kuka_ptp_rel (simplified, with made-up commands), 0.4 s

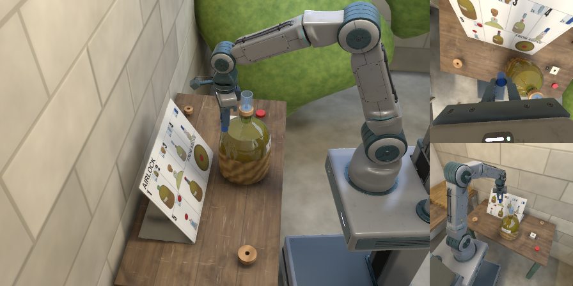R joints 7 16 -8 102 3 62 -26, 518 -107 1053, 1 0 -100, 18 -98 0, 23. Torso joints 501. Base. Camera 559 916 1952, -1 -72 -70, -100 3 -2

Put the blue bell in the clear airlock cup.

PTP_REL {A1 5.81, A2 -4.52, A3 -4.39, A4 -1.90, A5 -0.14, A6 6.57, A7 -1.89}
GRIP(19.1)
